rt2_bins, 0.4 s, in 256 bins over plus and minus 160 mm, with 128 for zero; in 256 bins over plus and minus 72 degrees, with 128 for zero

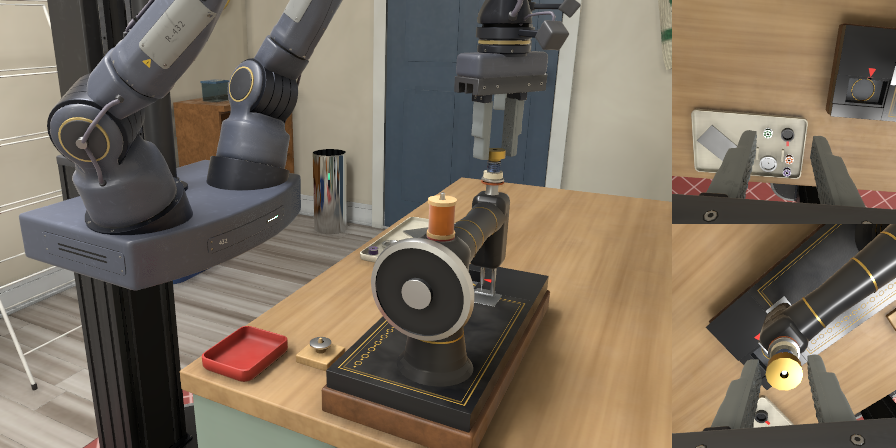R 612 -9 274, -1 0 -100, -56 -83 0, 36. L 563 218 307, 0 0 -100, 0 -100 0, 42. Base. Camera 814 -787 434, -47 82 -32, 87 49 -1

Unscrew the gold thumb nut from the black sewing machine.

0 128 128 128 128 127 37 171 128 128 128 128 128 128 157 128 128 128
